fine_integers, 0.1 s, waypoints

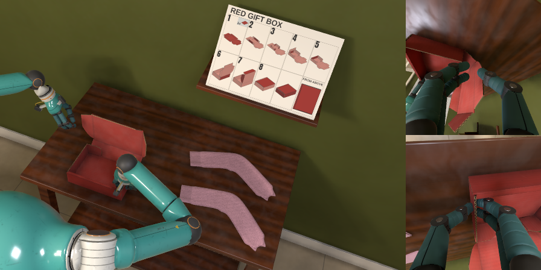R 478 -124 47, 24 14 -96, -2 99 14, 0, tips 0 -7 145, 12 7 146, -12 7 147. L 609 174 138, 14 -46 -88, 94 33 -2, 13, tips 0 16 145, 12 -15 146, -12 -14 147. Base. Camera -387 -546 1455, 66 12 -74, 32 -94 13
47823,-12406,4684,-6,28865,2125,0,0,-719,14516,1152,674,14582,-1152,748,14653,60901,17411,13845,15703,22216,-4245,1315,0,1568,14518,1151,-1468,14644,-1151,-1446,14663,0,0,0

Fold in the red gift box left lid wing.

47867,-12427,4695,19,28870,2114,0,0,1278,13414,1151,-726,13889,-1152,-1043,13754,61782,17632,13857,16205,21850,-4356,1332,0,1575,14506,1151,-1490,14673,-1152,-1414,14633,-21,1,2
